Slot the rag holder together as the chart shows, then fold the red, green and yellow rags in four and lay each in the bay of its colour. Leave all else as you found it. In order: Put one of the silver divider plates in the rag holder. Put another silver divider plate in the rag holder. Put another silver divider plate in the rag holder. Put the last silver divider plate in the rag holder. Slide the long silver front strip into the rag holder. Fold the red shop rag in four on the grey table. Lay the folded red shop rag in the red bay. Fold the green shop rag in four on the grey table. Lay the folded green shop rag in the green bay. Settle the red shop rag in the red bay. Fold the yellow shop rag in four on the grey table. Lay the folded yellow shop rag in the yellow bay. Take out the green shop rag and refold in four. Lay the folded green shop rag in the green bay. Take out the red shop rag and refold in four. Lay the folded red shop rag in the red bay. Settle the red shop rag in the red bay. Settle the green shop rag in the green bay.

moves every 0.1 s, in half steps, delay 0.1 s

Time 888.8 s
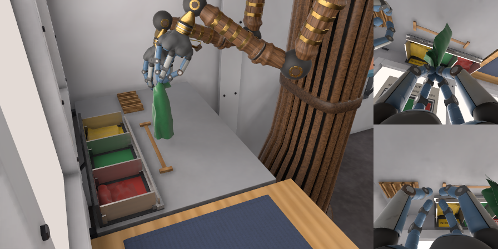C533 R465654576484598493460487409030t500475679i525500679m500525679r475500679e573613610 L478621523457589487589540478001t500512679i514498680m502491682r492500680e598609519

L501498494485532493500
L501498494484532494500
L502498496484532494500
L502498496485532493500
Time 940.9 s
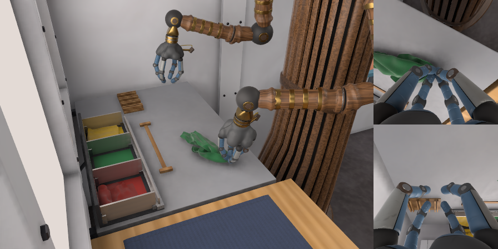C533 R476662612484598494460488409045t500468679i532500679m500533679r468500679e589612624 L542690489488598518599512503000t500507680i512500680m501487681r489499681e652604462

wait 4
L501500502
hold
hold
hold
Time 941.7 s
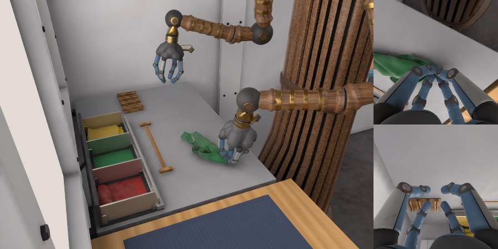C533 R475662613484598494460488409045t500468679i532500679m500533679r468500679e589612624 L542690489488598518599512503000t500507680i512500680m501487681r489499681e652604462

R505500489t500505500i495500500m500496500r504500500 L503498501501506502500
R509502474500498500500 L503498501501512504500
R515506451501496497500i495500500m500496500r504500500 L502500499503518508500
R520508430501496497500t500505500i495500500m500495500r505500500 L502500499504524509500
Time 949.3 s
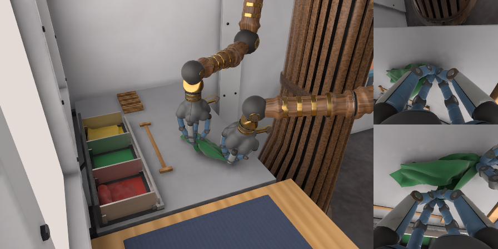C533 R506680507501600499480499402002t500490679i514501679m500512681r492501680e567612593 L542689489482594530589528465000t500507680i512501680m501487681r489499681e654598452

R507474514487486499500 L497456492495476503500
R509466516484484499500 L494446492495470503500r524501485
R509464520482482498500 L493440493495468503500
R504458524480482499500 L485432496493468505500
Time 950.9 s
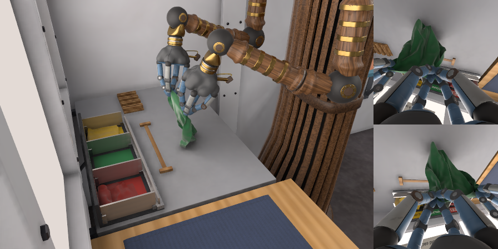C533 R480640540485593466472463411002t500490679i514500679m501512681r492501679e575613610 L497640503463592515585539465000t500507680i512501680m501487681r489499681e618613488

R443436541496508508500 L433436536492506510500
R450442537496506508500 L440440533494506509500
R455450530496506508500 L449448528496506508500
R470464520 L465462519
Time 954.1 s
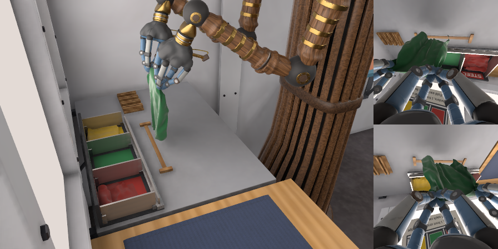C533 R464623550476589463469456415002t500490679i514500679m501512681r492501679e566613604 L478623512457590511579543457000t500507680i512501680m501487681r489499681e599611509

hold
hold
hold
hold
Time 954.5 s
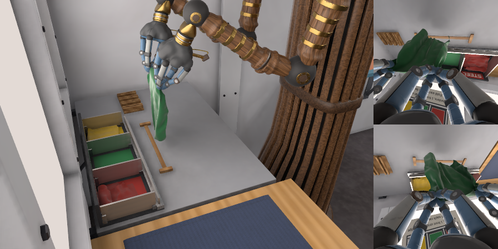C533 R464623550476589463469456415002t500490679i514500679m501512681r492501679e566613604 L478623512457590511579543457000t500507680i512501680m501487681r489499681e599611509

hold
hold
hold
hold
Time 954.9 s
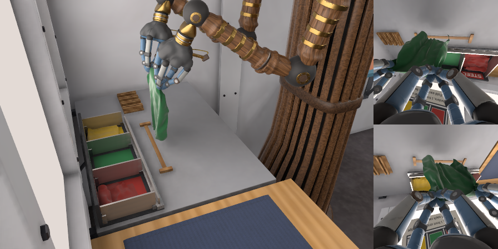C533 R464623550476589463469456415002t500490679i514500679m501512681r492501679e566613604 L478623512457590511579543457000t500507680i512501680m501487681r489499681e599611509

hold
hold
hold
hold
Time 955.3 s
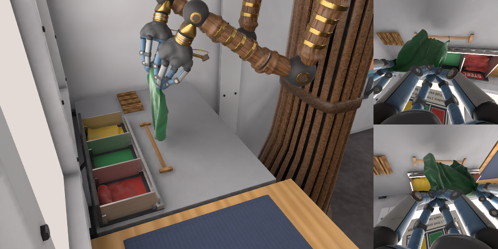C533 R464623550476589463469456415002t500490679i514500679m501512681r492501679e566613604 L478623512457590511579543457000t500507680i512501680m501487681r489499681e599611509

hold
hold
hold
hold
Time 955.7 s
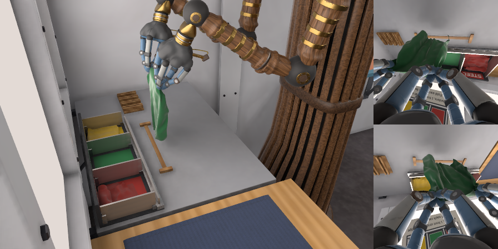C533 R464623550476589463469456415002t500490679i514500679m501512681r492501679e566613604 L478623512457590511579543457000t500507680i512501680m501487681r489499681e599611509

hold
hold
hold
hold
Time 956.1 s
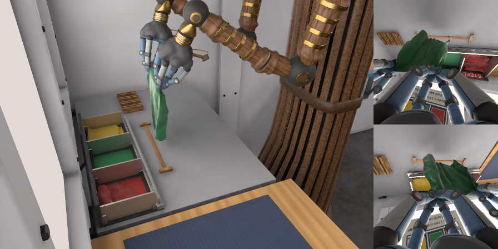C533 R464623550476589463469456415002t500490679i514500679m501512681r492501679e566613604 L478623512457590511579543457000t500507680i512501680m501487681r489499681e599611509

hold
hold
hold
hold
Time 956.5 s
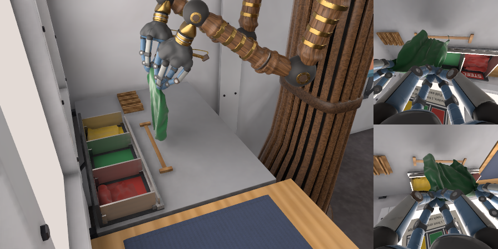C533 R464623550476589463469456415002t500490679i514500679m501512681r492501679e566613604 L478623512457590511579543457000t500507680i512501680m501487681r489499681e599611509

hold
hold
R508510502 L509510499502500499500
R515526507501500497500 L517526500
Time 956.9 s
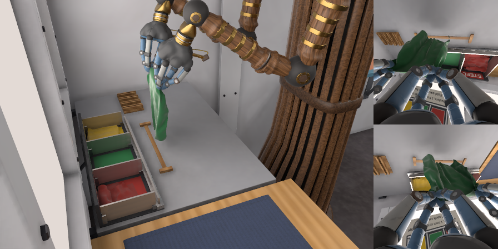C533 R464623551476590463469456415002t500490679i514500679m501512681r492501679e567613605 L479623512457590512579543457000t500507680i512501680m501487681r489499681e600611508

R529546514502500496500 L532548505502500496500
R542564519501500494500 L546566510501500494500
R557576524501500494500 L561576514503500493500
R567578527503500493500e567500559 L570578520503502493500
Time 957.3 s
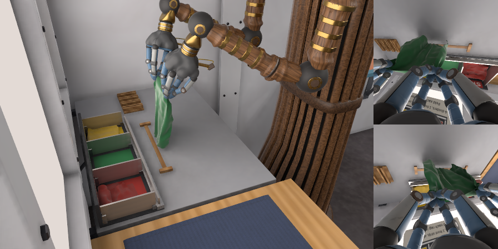C533 R473637554480591464468459415002t500490679i514500679m501512681r492501679e577613612 L488637515461591513581541458000t500507680i512501680m501487681r489499681e611613496

R572578528503500493500 L575578521504500492500e562500414
R574576527504500492500 L576576526504500492500
R574576530503500491500 L576576526504502492500
R572578528503500491500 L575578524505500489500
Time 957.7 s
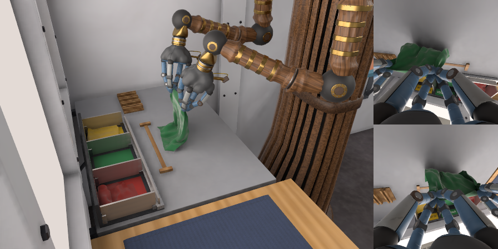C533 R489654560485593466465463414002t500490679i514500679m501512681r492501679e592612625 L504654521466593515583537458000t500507680i512501680m501488681r489499681e624612479

R572578528503500491500 L576578526505500489500
R575576529503500491500 L576578526505502489500
R575574529505500489500 L577576527504500488500e528488459
R575572529507502488500 L579574526503500486500e519490468
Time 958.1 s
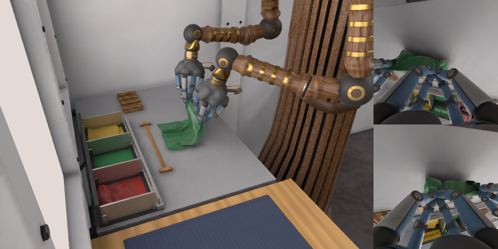C533 R505671567492595469463469413002t500490679i514501679m501512681r492501679e603608635 L520671527474595517586531459000t500507680i512501680m501488681r489499681e632610469

R577568527508502487500 L577568527501500484500e515494480
R573562525511500488500 L571564526500500483500e509496492
R554552519511500488500 L555552520500500483500
R536542514508500487500 L538542513501500484500
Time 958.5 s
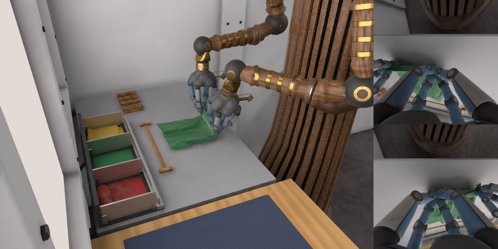C533 R520685572501597477460479411002t500490679i514501679m501512681r492501679e609605639 L535685532485597518589521460000t500507680i512501680m501488681r489499681e634609466

R519532506507500488500 L519534506503500486500
R506522501505500489500 L507524503504500488500
R501510502 L503510501
R501502502 L502502499
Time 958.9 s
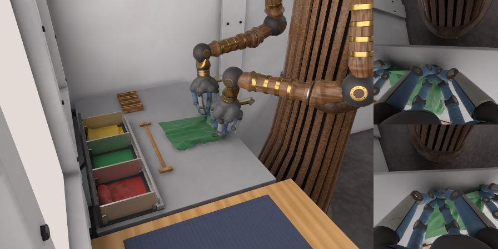C533 R522691573508598480458485410002t500490679i514501679m501512681r492502679e606606637 L537691533493598520590515460000t500507680i512501680m501488681r489499681e633609469

R503498501
hold
Lt500485491
Rt500505495i489499492m499487490r510498492 Lt500494495i489499492m499514490r514501490
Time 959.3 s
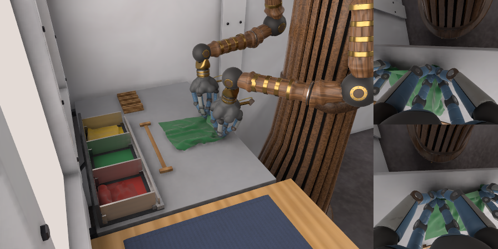C533 R522691573508598480458485410002t500490679i514501679m501512681r492502679e607606637 L537691533493598520590515460000t500507680i512501680m501488681r489499681e633609469

Rt500490499i504499497m499505496r492498498 Lt500510498i506499497m499496495r495501495
Rt500482500i515499499m499520500r478499502 Lt500520500i518499500m498481499r483501497
Rt500483501i517500501m499520500r477499502 Lt500523501i519499501m498481499r480500499
Rt500486501i514500502m499516501r483500501 Lt500516501
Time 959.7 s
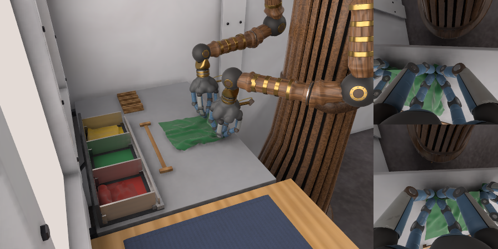C533 R522691573508598480458485410031t500475679i525500678m500526679r476500680e607606637 L537691533493598520590515460030t500524679i525500678m500475679r477500677e633609469

Rt500494500i506500501m500506499 Li506500500m500494500r492500501
Rt500498500m500501500
L501498502
R501488502 L502488499
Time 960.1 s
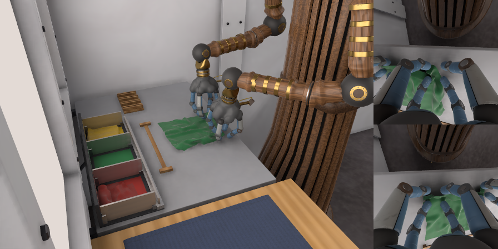C533 R522691573508598480458485410043t500469679i531500679m500531679r469500679e607606637 L537691533493598520590515460043t500531679i531500678m500469679r469500678e633609469

R498470504t500497500i503500500m500503500r497500500 L502472496
R491446504t500491500i509500500m500508500r491500500 L497448492503500501500
R478428500496500498500t500489500i511500500m500511500r489500500 L485430486504500502500t500503500i503500500m500497500r497500500e498498494
R449438486489498495500i509500500 L455438477509498503500t500508500i509500500m500491500r491500500e488504508
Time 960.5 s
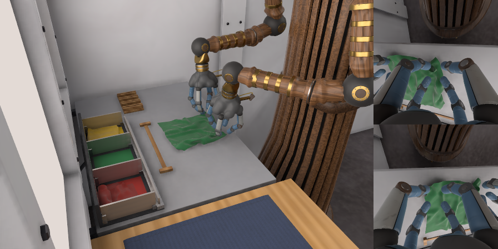C533 R519680574508597479458484411056t500462679i538500679m500537679r463500678e606607637 L536680531491597521590516461043t500532679i531500678m500469679r469500678e634609468

R419462470483496492500t500496500 L424460474518498505500t500511500i512500500m500489500r488500500e478510527
R402480463479496490500 L403478472522498507500
R398488461477498491500r499500500 L398488471523496509500i505500501
R400490460477498491500 L398492471522496511500
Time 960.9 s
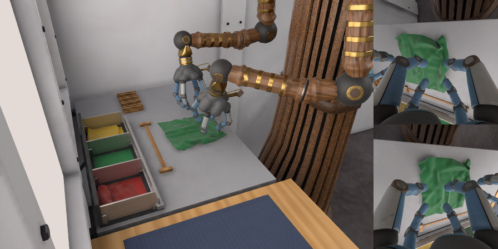C533 R500674565515592464459473413065t500458679i542500679m500542679r458500679e589612623 L516674525487593535590526465064t500542679i542500678m500458679r458500678e627612477

R405492461480496492500 L403494472522496511500m500499500
R417502464481498494500 L417504477518496509500
R434514470485500496500 L434516482515496507500
R463524484492500498500 L463522489
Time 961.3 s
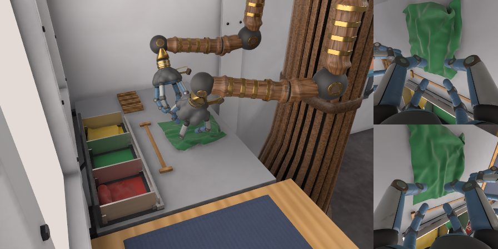C533 R481675557521585452458463417065t500458679i542500679m500542679r458500679e569613608 L497675520481585548589536472065t500543679i543500679m500458679r457500678e615613490

R487524495 L488524496502498503500
R500514500 L502514499
R504504499 L504504499
L503500501498500501500
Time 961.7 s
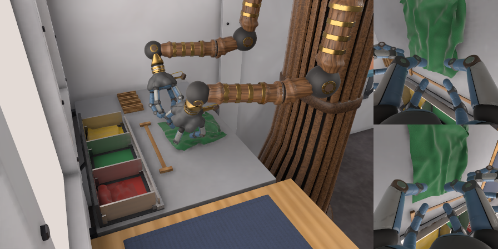C533 R479679556521584451459462417065t500458679i542500679m500543679r458500679e567613607 L495678520479584549589538473066t500543679i543500679m500458679r457500678e614613492

hold
hold
hold
hold
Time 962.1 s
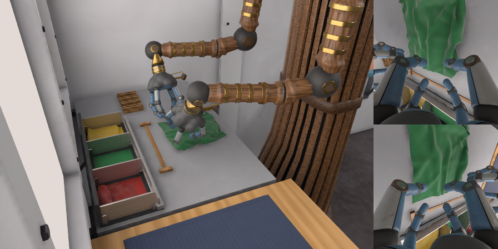C533 R479679556521585451459462417065t500458679i542500679m500543679r458500679e567613607 L495679520479585549589538473066t500543679i543500679m500458679r457500678e614613492

hold
R503498501
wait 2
R500508500 L498508501
R499520498 L496520501
R499532498 L497532499
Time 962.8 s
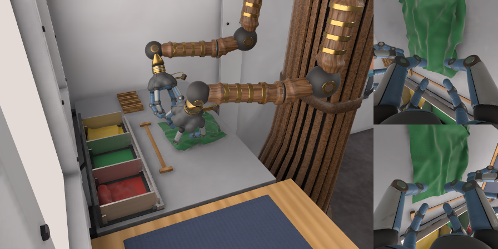C533 R479680556521585451459462417065t500458679i542500679m500543679r458500679e567613607 L495680520479585549589538473066t500543679i543500679m500458679r457500678e613613493

R500538500 L500540500
R503532501 L502534499
R503522501t500503500i497500500m500497500r502500500 L503524498t500497500i496500500m500502500r502500500
R503512501t500505500i495500500m500494500r504500500 L503512498t500495500i494500500m500505500r504500500
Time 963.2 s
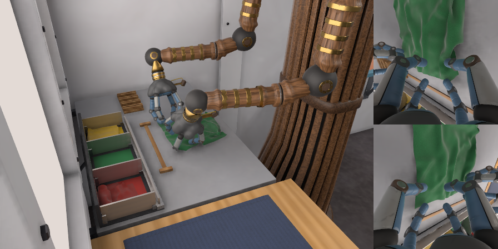C533 R479688556521584451459462417065t500458679i542500679m500542679r458500679e566613606 L494688520479585549589538473065t500543679i543500679m500458679r457500678e612613494

R501504502t500505500r504500500 L503504498t500496500
R501502502t500504500i495500500m500494500r504500500 L503504498t500496500i494500499m500505500r503501500
R499502503t500504500i495500500m500494500r504500500 L504504495t500496500i494500499m500505500r503501500
R501502504t500504500i495500500m500494499r504500500 L504504495t500497501i495500500m500505500r503501501
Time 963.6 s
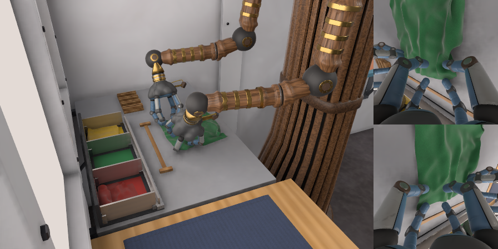C533 R479689556521585451459462417052t500464678i537500679m500536679r462500679e566613606 L494689520479585549589538473053t500535678i536500679m500463679r462499678e612613494

R501502504t500504500i495500500m500494499r504500500 L504504495t500497501i495500500m500505500r503501501
R501502504t500504501i495500500m500494500r504500501 L504504495t500497501i496500500m500505500r503501501
R501502504t500503501i495500500r504499501 L504504495t500496501i495500500m500505500r503501501
R501502504t500504500i495500500m500496500r504499500 L504504495500502500500t500496501i495500500m500505500r503501501
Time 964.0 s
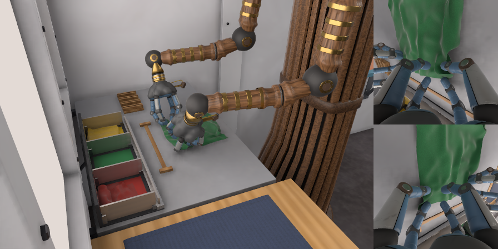C533 R478690557521585451459462417039t500470678i531500679m500529679r467501679e565613606 L495690518479585549589538473041t500529678i530500679m500469679r468499678e612613494

R499502503t500504500i495500500m500495500r505499500 L505504497t500496500i495500500m500505500r503501501
R499502503t500504500i495500500m500495500r505499500 L505504497500500500500t500495500i495500500m500505500r504501501
R501502504t500504501i495500500m500495500 L504504495t500496500i495500500m500505500r504501501
R501502504t500504501i494500500m500494500r504499501 L505504494t500496501i495500500m500505500r503501501
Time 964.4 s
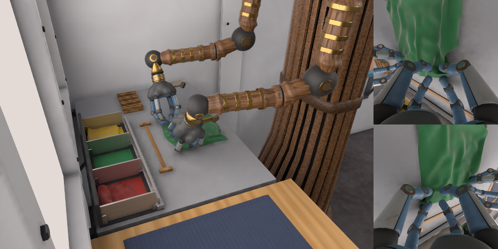C533 R478690558521585451459462417028t500476678i526500679m500524679r474501679e565613606 L495690518479585549588538472029t500523678i525500679m500474679r474499678e612613494

R499502506t500504501i494500500m500494500r504499501 Lt500496501i495500500m500505500r504502501
R499502506t500505500i494500499m500494499r504499500 L504504495t500496501i495500500m500506500r504502501
R501504504t500505500i494500500m500494500r505499500 L504504495t500496501i494500500m500506500r504502501
R501504504t500505500i494500500m500494500r505499500 L504504495t500496501i494500500m500506500r504501501
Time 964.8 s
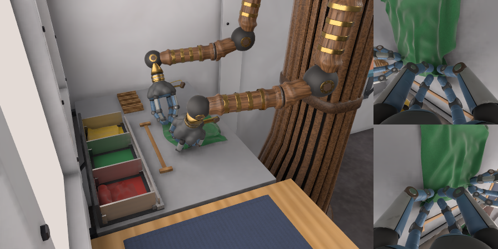C533 R478691559521585451459462417015t500482679i519500679m500517679r479501679e565613606 L496691517479585549588538472016t500516679i519500679m500480679r481499678e612613493

R501502504t500504500i495500500m500495500r504499500 L504504495t500495500i494500499m500506499r504501500
R499502503t500504500i494500499m500494499r504499500 L504504495t500495500i494500499m500506499r504501500
R499502503t500505500i494500499m500494499r504499500 Lt500495500i494500499m500506499r504502500
Rm500494499r505499500 L503502498t500495500i494500500m500505500r505503501
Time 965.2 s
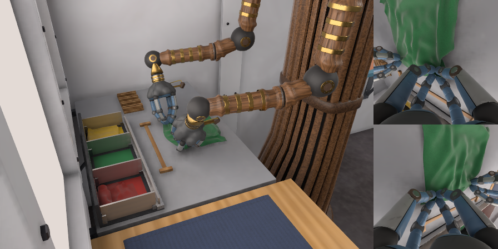C533 R477691560521585451459462417005t500488679i513500679m500512680r484501679e564613606 L496691516479585549588538472005t500510679i514500680m500486679r485497679e613613493

Rt500505500i494500500m500493500r506498500 Lt500494499i493500499m500507499r506503500
Rt500501499i493500499m500491500r502498499 Lt500498499i491500500m500508499r501504499
Ri491500501m500490499 Li489500499m501510500
Ri489500498 Lt500497498i488500498m501506497r504504498
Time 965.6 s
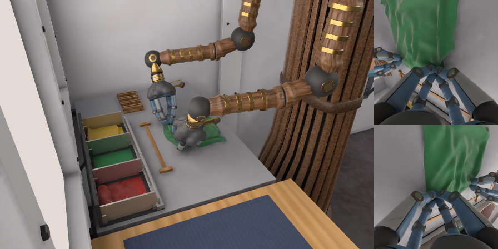C533 R477691560521585451459462417003t500488680i512500682m500511683r485502680e564613606 L496691516479585549588538472003t500510681i513500683m499487682r485496680e613613493

Rt500506498i492500494m500490494r507498497 Lt500492496i488500492m501510493r510504496
Rt500509496i487500490m500485491r512498495 Lt500490496i486499490m500513491r513503495
Rt500512494i484501487m501480487r517498492 Lt500486493i481500486m501518488r518503491
R502498499t500515492i478500484m501475484r521497488 L502502499t500483490i476500483m501523485r523504487
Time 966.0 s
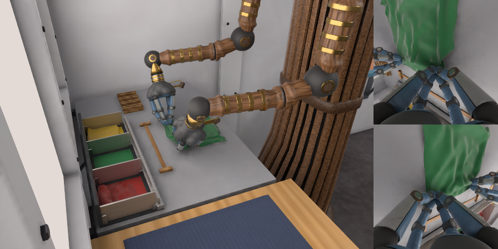C533 R477691560521585451459462417001t500490680i510500682m499510683r486503680e564613606 L496691516479585549588538472001t500509681i512500683m499488681r485496680e613613493

R503490498r521497488 L501492502i475501484
R503480498t500513493i481500488m501479487r518497490 L502480503
R505462497m501478487 L502462503i477501486
R504448495i480499487m501477487r518496489 L501448504t500488494i483502490m501517491r517505491
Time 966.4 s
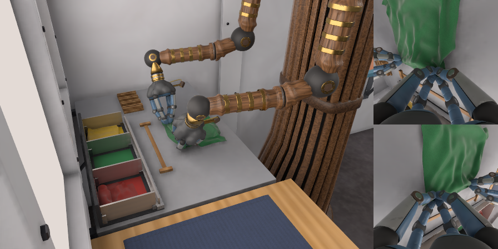C533 R477688560521585451458462417000t500490680i510501681m499510682r487504680e565613606 L496688516479585549589537472000t500508680i510499681m499489680r486495680e614613492

R505452497t500514492i479499486m501476486r519496488 L499452503t500489494i484502491m501515492r515505492
R503464498i478499486m501475485r520497488 L501464502t500488493i482501489m501517490r517505490
R501480497 L501480502t500489494i484501491m501515492r516505492
Lt500491495i487501493m500512493r513505494
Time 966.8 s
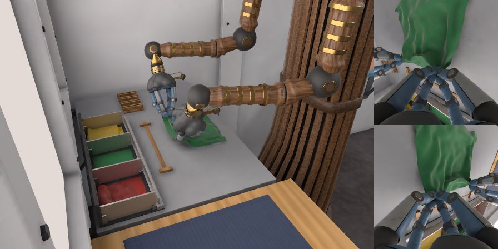C533 R478679559521585451459462417000t500490680i510500681m499510682r487503680e566613607 L496679517479585549588537472000t500508680i510499681m500489681r486495680e614613492

hold
hold
hold
R500488500499500503500 L501488497498500501500
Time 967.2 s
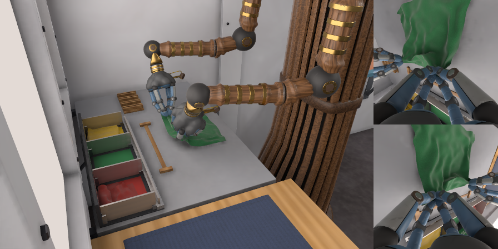C533 R477679559521585451459462417000t500490680i510500681m499510682r487503680e566613607 L496679517480585549588537472000t500509681i510499681m499489680r486495681e614613492

R499474498502502506500 L497474495495500503500
R495452496505504511500 L491454494489502505500
R491434494507504514500 L487434492483502507500
R487414492508504519500 L482414488480502509500t500489495i486501492m501513493r514505493
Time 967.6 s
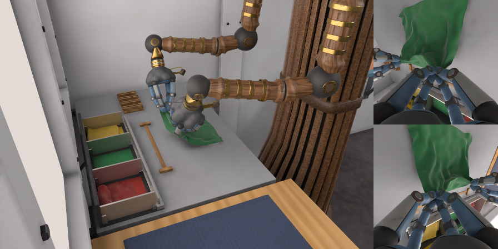C533 R476669558513587453460462417000t500490680i510500681m499510682r487503680e569613608 L493670515477588542587538469000t500509681i510499681m499490680r486495681e614613492

R484402491509504523500 L478404486478502510500t500488494i484501491m501514492r515505492
R480398489510506525500 L477398487478500510500t500487492i482501489m501516490r517505490
R477400491507506524500 L474398486477500513500t500485492i479501489m501519489r520505489
R474400491504504524500 L472398488479498515500t500484491i478501488m501521488r521505488
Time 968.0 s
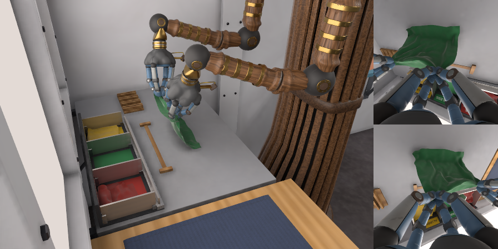C533 R470648557495591459463460416000t500490680i510500681m499510682r487503680e571613609 L488648511469591528583540462000t500509681i510499681m499490680r486495681e609613497

R473402489504502524500 L472402488479498515500t500483490i476501486m501522486r523505486e468496541
R474412491503502522500 L476412490483498514500e467494544
R478424493504504519500 L481426494486496512500
R485446496502502513500 L487448492488496508500
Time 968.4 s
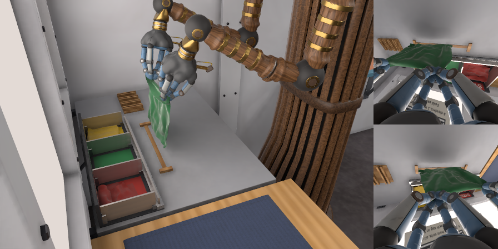C533 R464629555479590462468457416000t500490680i510500681m499510682r487503680e568613606 L482629508459590515580543458000t500509681i510499682m499490680r486495681e603612504

R492468496501500509500 L491468494492498506500
R498486497 L498486497t500485491i479501487m501520488r520505488
R502494499 L502494499t500488494i484501492m501514492r515505492
Lt500490495i486501493m501512493r513505493
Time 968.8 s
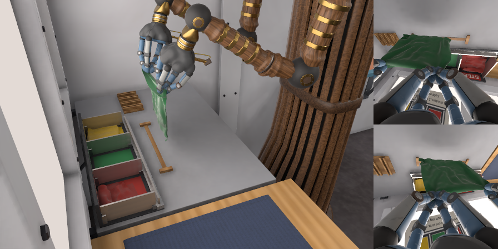C533 R463624554476589462470456415000t500490680i510500681m499510682r487503680e567613605 L480625508457590512579543457000t500509681i510499682m499490681r486495681e602612506

hold
hold
hold
hold
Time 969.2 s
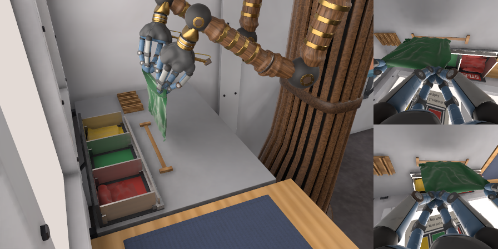C533 R463624555476589462470456415000t500490680i510500681m499510682r487503680e567613605 L480625508457590512579543457000t500509681i510499682m499489681r486495681e602612506

hold
hold
hold
hold
